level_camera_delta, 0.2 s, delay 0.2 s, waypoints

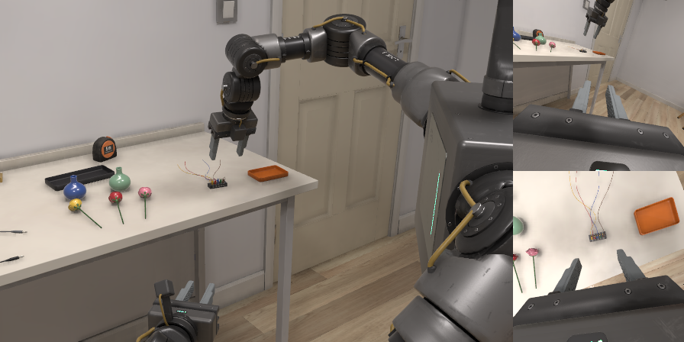R -67 491 1423, -18 91 37, 89 0 45, 66. L -91 584 921, 19 0 98, 98 0 -19, 29. Camera 608, 1 35 93, 100 -2 0

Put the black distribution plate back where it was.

done
